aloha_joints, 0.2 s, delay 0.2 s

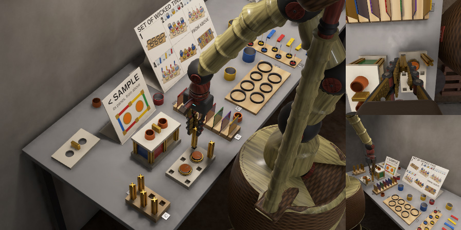R joints -15 -13 40 123 -1 30 101, 350 87 123, 0 -1 -100, -100 -9 0, 15. Torso joints 258. Base. Camera -300 985 1398, 44 -52 -74, -75 -66 2
[-0.271, -0.233, 0.696, 2.153, -0.016, 0.523, 1.769, 0.11, 0.258, 0.000, 0.000, 0.000]

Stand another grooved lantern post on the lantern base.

[-0.265, -0.214, 0.702, 2.141, -0.009, 0.523, 1.758, 0.05, 0.258, 0.000, 0.000, 0.000]
